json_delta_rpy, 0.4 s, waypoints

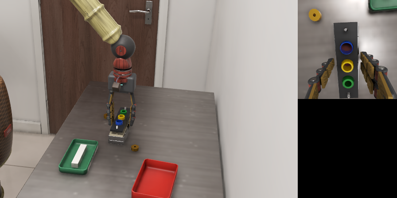R 649 -16 54, 0 0 -100, -100 6 0, 62. Camera 821 -1220 747, -6 89 -45, 99 9 5

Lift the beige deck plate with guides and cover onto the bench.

{"arm": {"position": {"x": -0.1, "y": 0.1, "z": 0.1}, "rotation": {"roll": 0.2, "pitch": -0.3, "yaw": 0.0}, "grip": 0.32}}
